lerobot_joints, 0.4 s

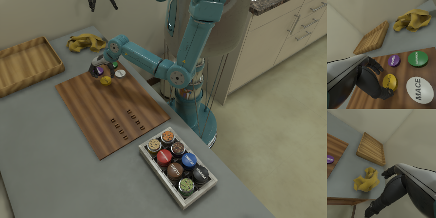R joints 16 21 -12 130 14 -100 22, 429 -228 209, 0 0 -100, 100 0 0, 96, tips 15 -12 123, 21 106 124, 4 106 125. L joints 14 12 -33 101 3 -68 21, 447 92 53, 0 1 -100, -96 27 0, 58, tips 16 -10 125, 21 -83 125, 4 -83 125. Torso joints 403. Base. Camera 266 938 841, -7 -61 -79, -99 12 0
{"right_j1.pos": 15.6, "right_j2.pos": 21.1, "right_j3.pos": -11.8, "right_j4.pos": 129.9, "right_j5.pos": 13.7, "right_j6.pos": -100.0, "right_j7.pos": 22.5, "right_grip.pos": 100, "right_thumb_x.pos": 15.0, "right_thumb_y.pos": -12.0, "right_thumb_z.pos": 123.1, "right_index_x.pos": 21.2, "right_index_y.pos": 105.6, "right_index_z.pos": 124.3, "right_middle_x.pos": 4.0, "right_middle_y.pos": 106.3, "right_middle_z.pos": 125.3, "left_j1.pos": 14.0, "left_j2.pos": 12.0, "left_j3.pos": -33.3, "left_j4.pos": 101.1, "left_j5.pos": 2.9, "left_j6.pos": -68.3, "left_j7.pos": 21.0, "left_grip.pos": 61, "left_thumb_x.pos": 15.6, "left_thumb_y.pos": -10.1, "left_thumb_z.pos": 124.5, "left_index_x.pos": 20.8, "left_index_y.pos": -83.3, "left_index_z.pos": 125.4, "left_middle_x.pos": 4.0, "left_middle_y.pos": -83.3, "left_middle_z.pos": 124.8, "t1.pos": 402.8, "forward.pos": 0.0, "left.pos": 0.0, "turn_left.pos": 0.0}

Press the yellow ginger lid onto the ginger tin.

{"right_j1.pos": 15.5, "right_j2.pos": 21.1, "right_j3.pos": -11.8, "right_j4.pos": 129.9, "right_j5.pos": 13.7, "right_j6.pos": -100.0, "right_j7.pos": 22.5, "right_grip.pos": 100, "right_thumb_x.pos": 15.0, "right_thumb_y.pos": -12.0, "right_thumb_z.pos": 123.1, "right_index_x.pos": 21.2, "right_index_y.pos": 105.6, "right_index_z.pos": 124.3, "right_middle_x.pos": 4.0, "right_middle_y.pos": 106.3, "right_middle_z.pos": 125.3, "left_j1.pos": 13.6, "left_j2.pos": 11.9, "left_j3.pos": -33.2, "left_j4.pos": 100.0, "left_j5.pos": 2.8, "left_j6.pos": -66.6, "left_j7.pos": 21.1, "left_grip.pos": 61, "left_thumb_x.pos": 15.4, "left_thumb_y.pos": -10.2, "left_thumb_z.pos": 124.5, "left_index_x.pos": 20.7, "left_index_y.pos": -83.4, "left_index_z.pos": 125.4, "left_middle_x.pos": 4.0, "left_middle_y.pos": -82.5, "left_middle_z.pos": 124.8, "t1.pos": 402.8, "forward.pos": 0.1, "left.pos": 0.0, "turn_left.pos": 0.0}
